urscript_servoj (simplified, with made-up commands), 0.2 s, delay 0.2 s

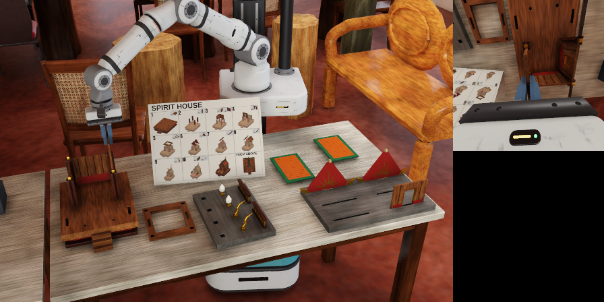R joints 49 50 69 0 60 -63, 503 -507 255, 0 0 -100, 25 -97 0, 5. Torso joints 608. Base. Camera 1983 -134 1105, -85 1 -52, 2 100 -2
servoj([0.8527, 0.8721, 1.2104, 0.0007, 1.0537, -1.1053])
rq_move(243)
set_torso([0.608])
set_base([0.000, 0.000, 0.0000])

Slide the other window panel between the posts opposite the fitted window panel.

servoj([0.8542, 0.9573, 1.2338, 0.0008, 0.9462, -1.1068])
rq_move(255)
set_base([0.000, 0.000, 0.0002])
